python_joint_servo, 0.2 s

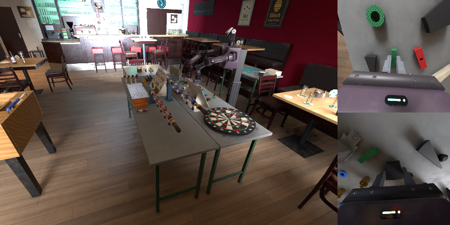R joints 79 20 -115 53 -60 8 46, 585 -200 25, 0 0 -100, -99 16 0, 47. L joints 79 12 -114 82 -62 -8 95, 440 24 26, 0 -1 -100, 92 40 -1, 13. Torso joints 780. Base. Camera 755 2265 852, 3 -87 -50, -100 -5 2
right.servo_j([1.378, 0.350, -2.008, 0.924, -1.048, 0.142, 0.811])
right.gripper.move(0.047)
left.servo_j([1.373, 0.205, -1.990, 1.436, -1.084, -0.132, 1.651])
left.gripper.move(0.013)
torso.move(0.780)
base.move(0.000, 0.000, 0.000)

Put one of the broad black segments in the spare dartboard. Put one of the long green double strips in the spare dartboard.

right.servo_j([1.379, 0.353, -2.007, 0.929, -1.048, 0.140, 0.812])
right.gripper.move(0.037)
left.gripper.move(0.000)
